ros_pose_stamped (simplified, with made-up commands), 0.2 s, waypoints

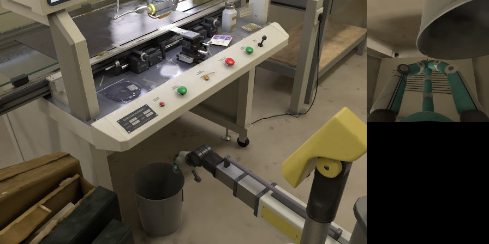R 676 461 325, 59 40 -70, -23 92 33, 0, tips 0 -7 147, 6 3 146, -4 2 145. Camera -555 480 1432, 82 -4 -58, -6 -100 -3
pose: {position: {x: 0.6761, y: 0.4613, z: 0.3252}, orientation: {x: -0.051, y: 0.921, z: 0.200, w: 0.331}}
gripper: {position: 0.0000}
thumb: {thumb_x: 0.0000, thumb_y: -0.0072, thumb_z: 0.1468}
index: {index_x: 0.0061, index_y: 0.0034, index_z: 0.1458}
middle: {middle_x: -0.0038, middle_y: 0.0020, middle_z: 0.1455}

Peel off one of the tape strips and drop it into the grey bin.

pose: {position: {x: 0.6610, y: 0.4863, z: 0.3114}, orientation: {x: -0.085, y: 0.934, z: 0.190, w: 0.292}}
thumb: {thumb_x: 0.0000, thumb_y: -0.0022, thumb_z: 0.1445}
index: {index_x: 0.0009, index_y: -0.0014, index_z: 0.1425}
middle: {middle_x: 0.0015, middle_y: -0.0011, middle_z: 0.1426}
